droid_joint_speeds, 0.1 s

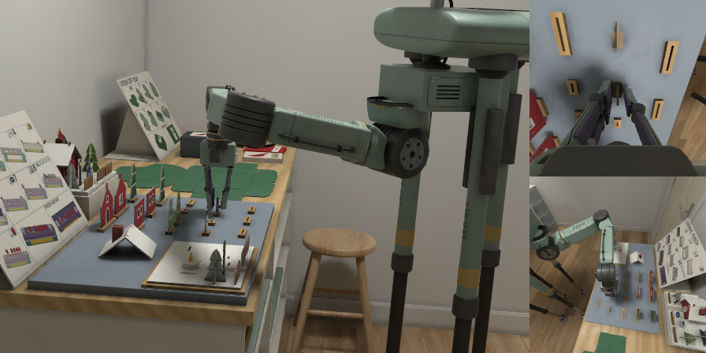R joints -16 102 87 118 -101 -87 10, 537 -295 53, 0 0 -100, -93 37 0, 20. Torso joints 618. Base. Camera 958 1400 516, -30 -93 -22, -96 29 5

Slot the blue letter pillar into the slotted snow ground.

[0.01, 0.00, 0.01, -0.01, 0.00, -0.01, 0.01, 1.00, 0.000, 0.000, 0.000, 0.00]
